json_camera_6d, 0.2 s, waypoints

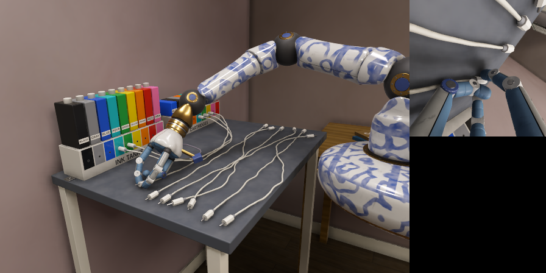R -151 116 767, -46 84 -29, -49 -51 -71, 11, tips 0 13 122, 12 6 149, -12 6 149. Base. Camera 352, -4 -95 -31
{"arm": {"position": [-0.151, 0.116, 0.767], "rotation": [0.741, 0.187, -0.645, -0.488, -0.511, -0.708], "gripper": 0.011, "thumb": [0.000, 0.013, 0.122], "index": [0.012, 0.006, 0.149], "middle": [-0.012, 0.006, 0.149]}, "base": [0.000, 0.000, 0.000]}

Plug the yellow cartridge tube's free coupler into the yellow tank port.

{"arm": {"position": [-0.150, 0.119, 0.768], "rotation": [0.743, 0.184, -0.644, -0.484, -0.516, -0.707], "gripper": 0.000, "thumb": [0.000, 0.019, 0.117], "index": [0.000, 0.001, 0.142], "middle": [0.002, 0.001, 0.142]}, "base": [0.000, 0.000, 0.000]}
